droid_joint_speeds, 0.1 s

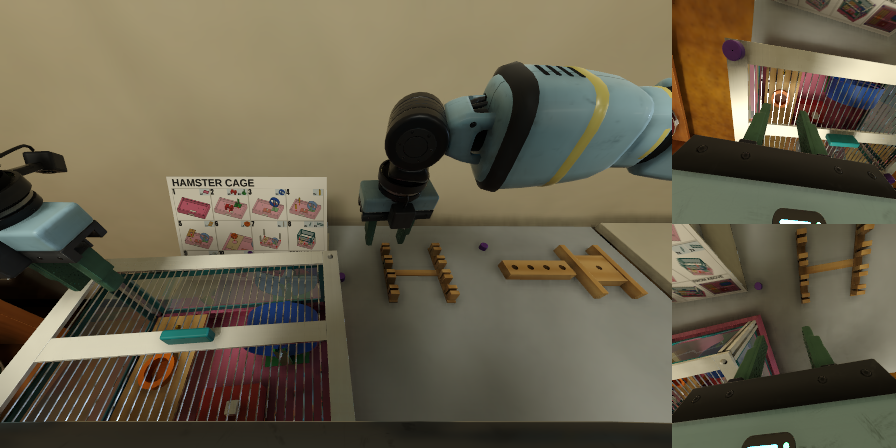R joints 132 29 -102 107 102 -81 72, 462 -93 1032, 7 2 -100, 7 -100 -1, 50. L joints 121 75 -74 132 108 -106 59, 338 330 1082, 0 0 -100, 0 -100 0, 38. Torso joints 439. Base. Head 0 45. Camera 178 0 1353, 71 0 -71, 0 -100 0

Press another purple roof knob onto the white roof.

[-0.19, 0.46, -0.12, -0.02, -0.33, 0.10, -0.41, 0.55, -0.01, -0.01, -0.01, -0.01, -0.01, 0.00, -0.01, 0.66, 0.001, 0.000, 0.000, 0.00, 0.00, 0.00]
